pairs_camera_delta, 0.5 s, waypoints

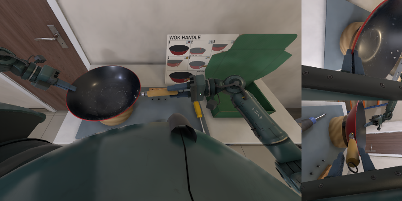R 86 -35 449, -94 8 33, -33 -50 -80, 38. L -361 -55 501, 53 35 77, 85 -26 -47, 3. Base. Head 12 55. Camera 1365, 0 -57 -82

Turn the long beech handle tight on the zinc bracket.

R: position x=+1 y=-1 z=+0 rotation rx=-2.3 ry=+0.0 rz=+1.2 grip=-38 | L: position x=+0 y=+0 z=+0 rotation rx=-0.3 ry=-0.1 rz=-0.3 grip=-3 | base forward=+0 left=+0 turn_left=+0.0
